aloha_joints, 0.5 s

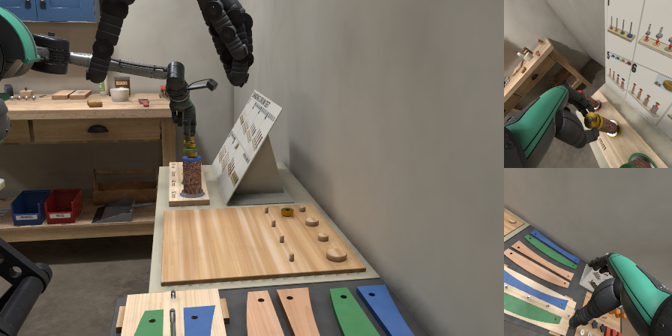R joints 108 88 -66 113 -91 91 -155, 417 -384 414, 0 0 -100, 100 0 0, 96, tips 15 -12 123, 21 106 124, 4 106 125, -13 107 122, -28 104 102. L joints 54 87 -59 82 52 -73 85, 421 677 132, 0 1 -100, -15 -99 -1, 28, tips 15 -22 124, 24 -65 126, 6 -65 126, -10 -40 66, -21 -39 60. Torso joints 288. Base. Camera 439 -808 445, 12 95 -27, 99 -12 1
[0.936, 1.525, -1.035, 1.430, 0.904, -1.275, 1.480, 0.29, 0.015, -0.022, 0.124, 0.024, -0.065, 0.126, 0.006, -0.065, 0.126, -0.010, -0.040, 0.066, -0.021, -0.039, 0.060, 1.882, 1.529, -1.148, 1.972, -1.583, 1.586, -2.704, 1.00, 0.015, -0.012, 0.123, 0.021, 0.106, 0.124, 0.004, 0.106, 0.125, -0.013, 0.107, 0.122, -0.028, 0.104, 0.102, 0.288, 0.000, 0.000, 0.000]

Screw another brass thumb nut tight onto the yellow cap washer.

[0.903, 1.601, -1.054, 1.477, 0.966, -1.096, 1.312, 0.08, 0.018, -0.058, 0.112, 0.021, -0.049, 0.119, 0.005, -0.048, 0.118, -0.010, -0.040, 0.061, -0.020, -0.040, 0.055, 1.882, 1.528, -1.149, 1.972, -1.583, 1.586, -2.703, 1.00, 0.015, -0.012, 0.123, 0.021, 0.106, 0.124, 0.004, 0.106, 0.125, -0.013, 0.107, 0.122, -0.028, 0.104, 0.102, 0.288, 0.000, 0.000, 0.001]
